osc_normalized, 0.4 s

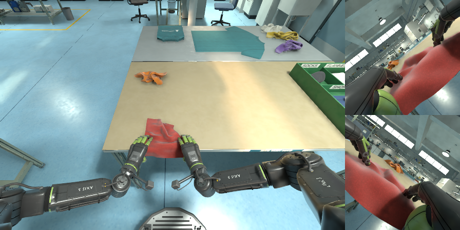R 428 -49 785, 57 16 -81, 78 21 59, 95, tips 15 -8 124, 21 100 126, 4 103 125, -13 103 122, -28 102 104. L 427 124 782, 57 -14 -81, -78 22 -59, 93, tips 15 5 125, 21 -103 125, 4 -104 125, -13 -101 122, -28 -100 105. Base. Head 0 50. Camera 97 1 1440, 64 0 -77, 0 -100 0

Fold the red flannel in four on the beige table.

[0.026, 0.001, 0.010, 0.018, -0.070, -0.018, 0.15, 0.014, 0.272, -0.007, 0.001, -0.062, -0.003, 0.000, -0.075, 0.005, 0.000, -0.042, 0.000, 0.000, -0.032, 0.013, 0.018, -0.008, 0.010, -0.020, -0.065, 0.011, -0.67, 0.001, -0.006, -0.006, 0.000, 0.004, -0.004, -0.001, 0.002, -0.001, 0.000, 0.011, -0.001, 0.001, 0.015, 0.007, 0.000, 0.000, 0.000, 0.000, 0.000]
